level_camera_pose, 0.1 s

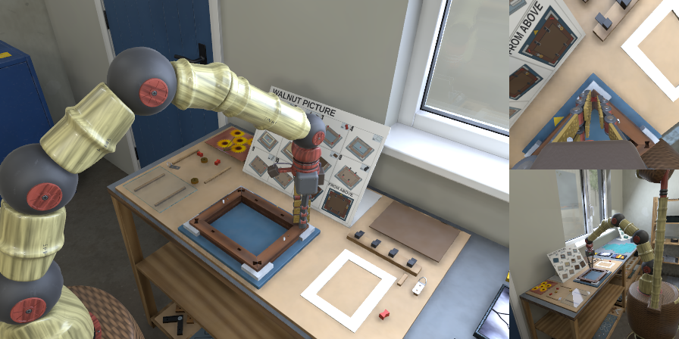R 116 749 809, 0 100 0, 4 0 -100, 12. Camera 1597, -1 58 81, 100 2 0
R529687452500600500504500400012

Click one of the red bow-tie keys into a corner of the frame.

R529689452500600500504500400012
